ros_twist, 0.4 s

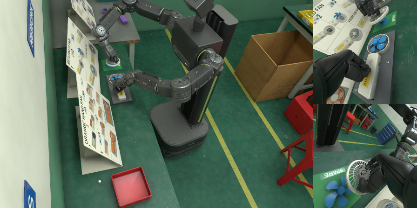R 482 -221 72, 0 1 -100, -39 92 1, 15, tips 14 20 91, 15 57 92, 5 38 53, -9 36 47, -18 35 43. L 519 1 45, 0 0 -100, -57 82 -1, 0, tips 11 -38 100, 20 -38 104, 3 -39 104, -10 -42 102, -24 -44 92. Base. Camera 875 946 1169, -35 -53 -77, -89 45 9

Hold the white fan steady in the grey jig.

right_twist: {linear: {x: -0.036, y: -0.227, z: -0.001}, angular: {x: -0.02, y: -0.01, z: -0.72}}
right_gripper: {position: 0.000}
right_thumb: {thumb_x: 0.000, thumb_y: 0.000, thumb_z: 0.000}
right_index: {index_x: 0.000, index_y: 0.000, index_z: 0.000}
right_middle: {middle_x: 0.000, middle_y: 0.000, middle_z: 0.000}
right_ring: {ring_x: 0.000, ring_y: 0.000, ring_z: 0.000}
right_little: {little_x: 0.000, little_y: 0.000, little_z: 0.000}
left_twist: {linear: {x: 0.000, y: -0.001, z: 0.000}, angular: {x: 0.00, y: 0.00, z: 0.00}}
left_gripper: {position: 0.000}
left_thumb: {thumb_x: 0.000, thumb_y: 0.000, thumb_z: 0.000}
left_index: {index_x: 0.002, index_y: -0.003, index_z: 0.000}
left_middle: {middle_x: 0.000, middle_y: 0.000, middle_z: 0.000}
left_ring: {ring_x: 0.000, ring_y: 0.000, ring_z: 0.000}
left_little: {little_x: 0.000, little_y: 0.000, little_z: 0.000}
cmd_vel: {linear: {x: 0.000, y: 0.000}, angular: {z: 0.000}}
